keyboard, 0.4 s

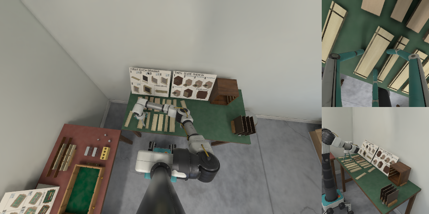R -186 1169 357, 0 100 0, 98 0 -19, 81, tips 0 -47 200, 40 24 200, -41 24 199. Base. Camera 1180, 0 92 40, 100 0 0

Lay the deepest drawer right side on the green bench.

> x17 thumb 0 6 0 index -6 -3 0 middle 5 -2 0
